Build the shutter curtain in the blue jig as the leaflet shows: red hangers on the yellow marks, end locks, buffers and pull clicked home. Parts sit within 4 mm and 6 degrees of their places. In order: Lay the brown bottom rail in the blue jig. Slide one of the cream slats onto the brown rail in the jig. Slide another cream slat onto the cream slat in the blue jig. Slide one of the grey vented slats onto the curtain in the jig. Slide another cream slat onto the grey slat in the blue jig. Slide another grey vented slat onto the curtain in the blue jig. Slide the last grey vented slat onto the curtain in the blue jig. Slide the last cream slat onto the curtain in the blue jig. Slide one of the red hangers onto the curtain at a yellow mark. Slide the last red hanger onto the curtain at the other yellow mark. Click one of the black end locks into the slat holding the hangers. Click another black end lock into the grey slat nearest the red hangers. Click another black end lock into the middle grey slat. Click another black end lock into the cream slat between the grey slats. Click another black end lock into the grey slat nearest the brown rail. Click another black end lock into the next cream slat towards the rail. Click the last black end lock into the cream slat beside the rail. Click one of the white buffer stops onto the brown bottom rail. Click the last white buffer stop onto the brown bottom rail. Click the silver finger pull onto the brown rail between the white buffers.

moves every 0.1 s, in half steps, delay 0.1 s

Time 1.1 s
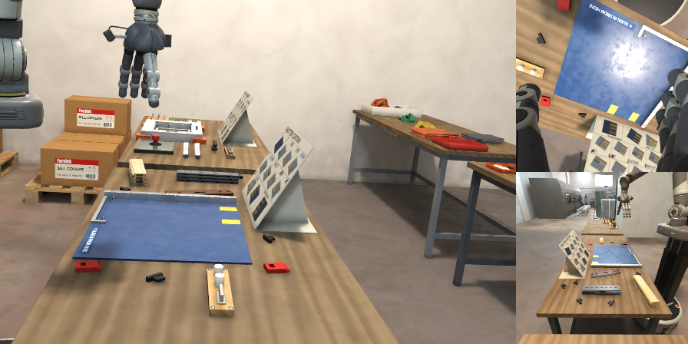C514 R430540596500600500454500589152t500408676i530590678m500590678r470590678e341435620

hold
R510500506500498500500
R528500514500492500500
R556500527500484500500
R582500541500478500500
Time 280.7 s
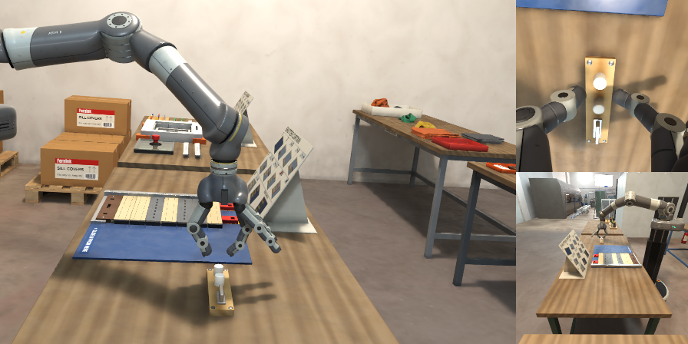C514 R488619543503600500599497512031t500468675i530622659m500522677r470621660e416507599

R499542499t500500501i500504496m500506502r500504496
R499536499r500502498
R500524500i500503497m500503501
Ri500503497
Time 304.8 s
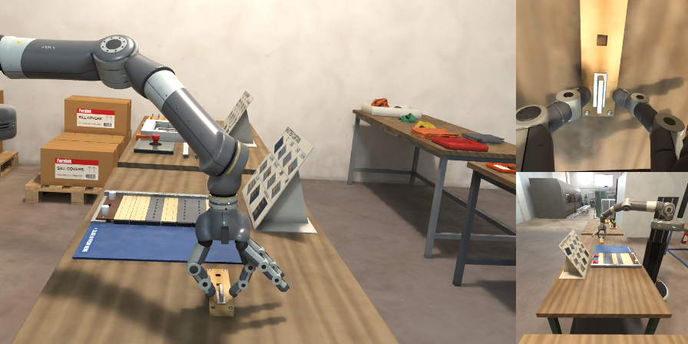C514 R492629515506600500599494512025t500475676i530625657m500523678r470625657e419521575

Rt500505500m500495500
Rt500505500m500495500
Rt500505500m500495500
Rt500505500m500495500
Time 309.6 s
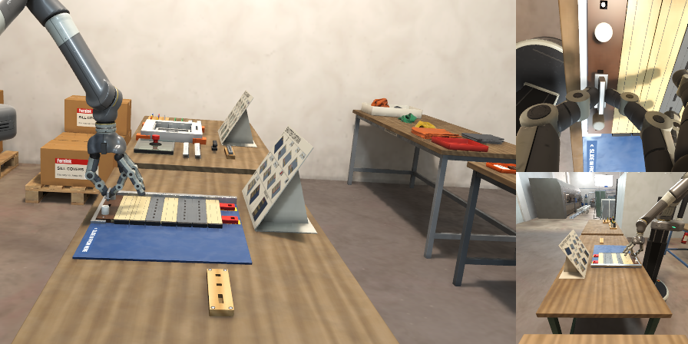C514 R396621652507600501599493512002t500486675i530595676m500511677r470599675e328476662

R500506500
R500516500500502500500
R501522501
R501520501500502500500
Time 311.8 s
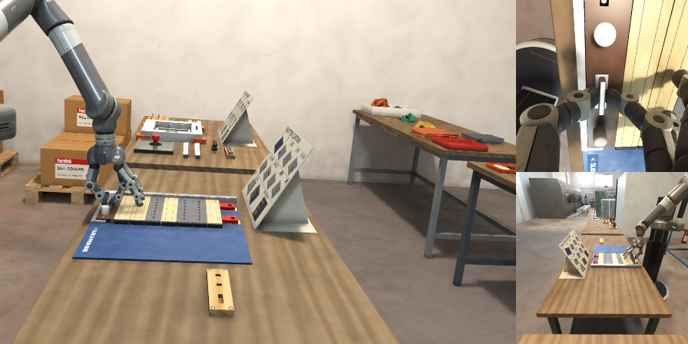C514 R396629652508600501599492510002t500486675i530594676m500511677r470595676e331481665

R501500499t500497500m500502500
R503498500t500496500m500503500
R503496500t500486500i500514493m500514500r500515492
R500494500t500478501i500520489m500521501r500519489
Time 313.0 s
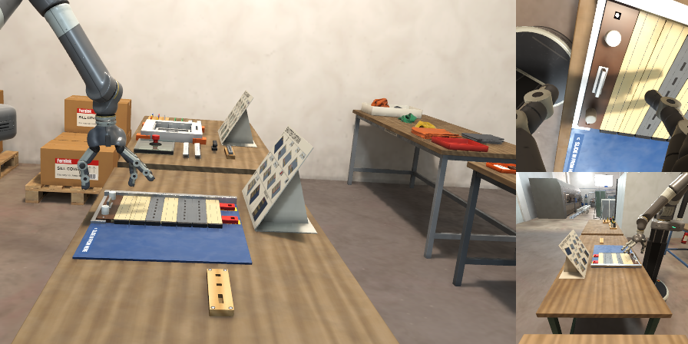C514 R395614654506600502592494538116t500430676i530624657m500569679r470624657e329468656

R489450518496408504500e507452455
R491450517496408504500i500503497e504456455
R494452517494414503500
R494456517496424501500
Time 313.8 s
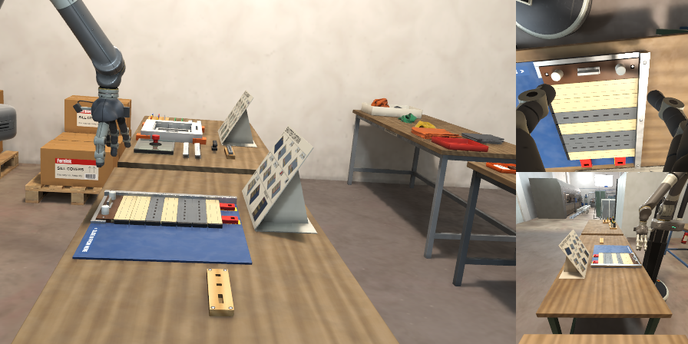C514 R392595660501600500500500600120t500427676i530622659m500571678r470624657e330451639

hold
hold
hold
hold
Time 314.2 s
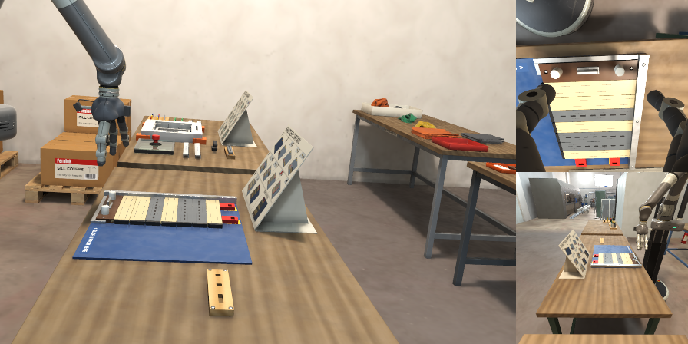C514 R392595660500600500498500600120t500427676i530622659m500571678r470624657e331451639

hold
hold
hold
hold
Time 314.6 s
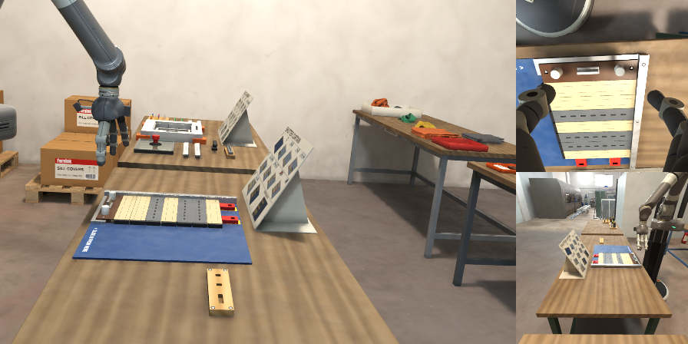C514 R392595660500600500498500600120t500427676i530622659m500571678r470624657e331451639

hold
hold
hold
hold
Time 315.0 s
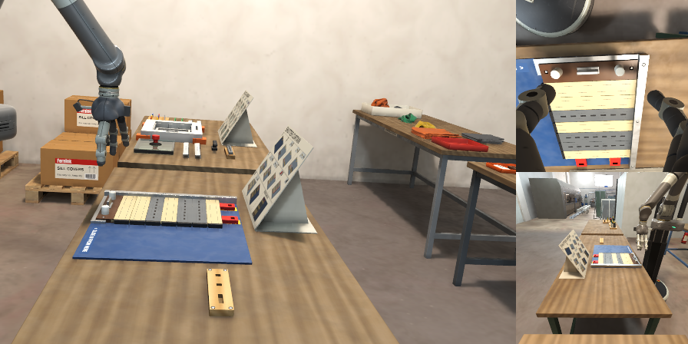C514 R392595660500600500498500600120t500427676i530622659m500571678r470624657e331451639

done
